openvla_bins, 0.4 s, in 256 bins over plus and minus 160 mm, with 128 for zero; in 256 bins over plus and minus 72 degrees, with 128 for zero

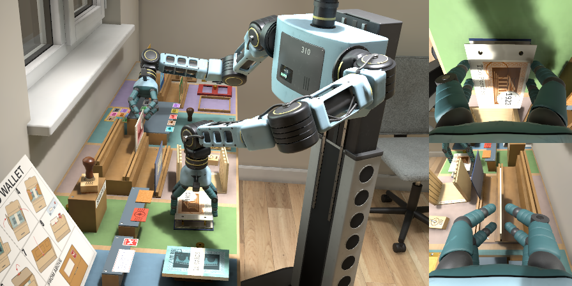R -242 -100 1704, -6 87 -48, -100 -6 0, 14, tips 19 -15 131, 19 15 131, -19 15 131, -19 -15 131. L -56 177 1397, -6 90 44, -100 -4 -5, 97, tips 19 56 132, 19 -57 133, -19 -57 133, -19 56 133. Base. Camera 795, 6 -90 -42

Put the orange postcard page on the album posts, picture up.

127 133 130 128 128 128 31 128 128 128 128 128 128 128 128 128 128 128 128 127 131 129 128 128 128 188 128 128 128 128 128 128 128 128 128 128 128 128 128 128 128
